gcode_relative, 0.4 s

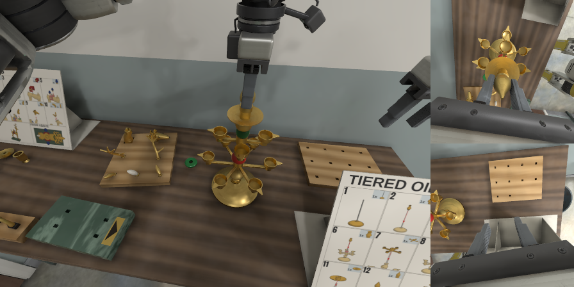R 453 -319 312, 17 3 -98, 15 -99 0, 48. L 449 -9 340, 0 0 -100, -100 5 0, 31. Base. Head 8 45. Camera 121 12 529, 70 10 -71, 14 -99 0

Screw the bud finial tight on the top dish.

T2 G91 G1 X0.3 Y0.0 Z-0.2 A-0.1 B-0.2 C-50.5 S0.0
